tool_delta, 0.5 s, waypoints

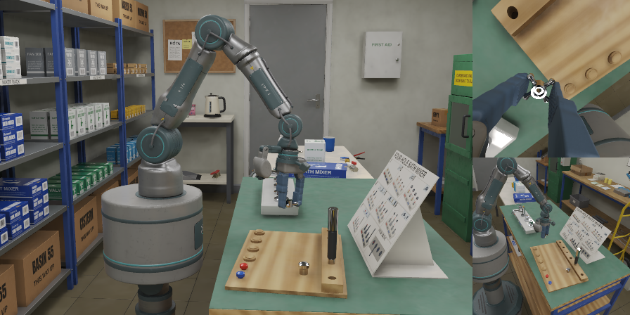R 150 423 1562, -8 100 -6, -89 -10 -45, 39. Base. Camera 528, 0 17 98, 100 0 0

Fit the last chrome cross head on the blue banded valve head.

R331399448496500486490 B500500500
